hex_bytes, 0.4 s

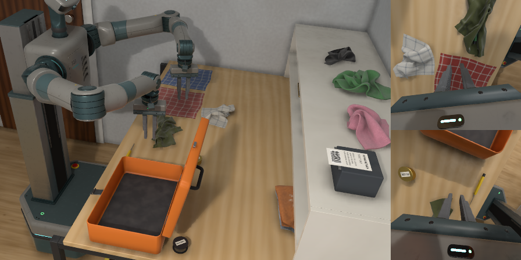R -133 966 1329, 0 100 0, -100 0 -1, 24. L -1 956 1658, 0 100 0, -98 0 -18, 26. Base. Camera 1068, 4 57 82, 100 -6 0

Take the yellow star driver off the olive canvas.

7867D58648017F5580D0A91084086A80E80E538CB5800800800
